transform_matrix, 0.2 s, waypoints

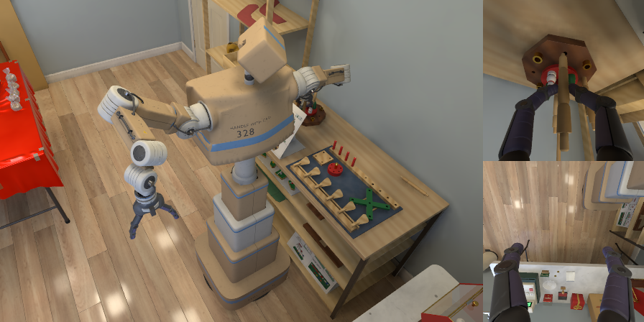R 286 -520 467, 0 0 -100, 0 100 0, 126, tips 0 -74 146, 0 74 147. L -301 614 143, -30 38 -87, -79 -62 0, 12, tips 0 15 145, 0 -14 146. Base. Camera 959 -619 1417, -59 37 -72, 51 86 2
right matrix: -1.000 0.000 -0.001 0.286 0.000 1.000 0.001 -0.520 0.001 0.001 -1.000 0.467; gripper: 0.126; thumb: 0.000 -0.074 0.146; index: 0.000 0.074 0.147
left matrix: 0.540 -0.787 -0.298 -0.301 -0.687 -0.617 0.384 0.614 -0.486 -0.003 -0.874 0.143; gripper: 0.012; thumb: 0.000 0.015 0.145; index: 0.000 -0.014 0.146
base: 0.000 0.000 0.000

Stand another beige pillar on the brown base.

right matrix: -1.000 0.000 -0.001 0.286 0.000 1.000 0.000 -0.520 0.001 0.000 -1.000 0.467
left matrix: 0.550 -0.777 -0.307 -0.307 -0.676 -0.630 0.382 0.615 -0.491 -0.002 -0.871 0.141; gripper: 0.000; thumb: 0.000 -0.001 0.139; index: 0.000 0.009 0.135
